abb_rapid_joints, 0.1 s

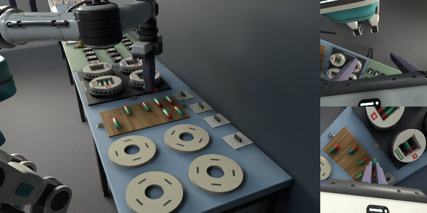R joints 108 75 -111 101 -87 85 -77, 425 -433 58, 0 0 -100, 98 20 0, 13. L joints 125 30 -86 109 -54 100 -97, 328 89 285, 0 0 -100, 0 100 0, 128. Torso joints 303. Base. Camera -248 -979 483, 69 52 -51, 59 -81 -2
T_ROB_R: MoveAbsJ [107.5,75.4,-111.3,100.6,-86.7,84.9,-77.1], vmax, fine, tool0;
T_ROB_R: g_MoveTo 12.8;
T_ROB_L: MoveAbsJ [125.4,30.0,-86.0,108.9,-53.5,99.5,-96.9], vmax, fine, tool0;
T_ROB_L: g_MoveTo 128.0;
Set_torso [303.2];
Set_base [0.0,0.0,0.0];

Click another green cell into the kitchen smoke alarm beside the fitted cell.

T_ROB_R: MoveAbsJ [106.6,71.0,-110.2,98.3,-85.5,84.8,-84.1], vmax, fine, tool0;
T_ROB_R: g_MoveTo 0.0;
Set_base [-0.1,-0.1,0.0];
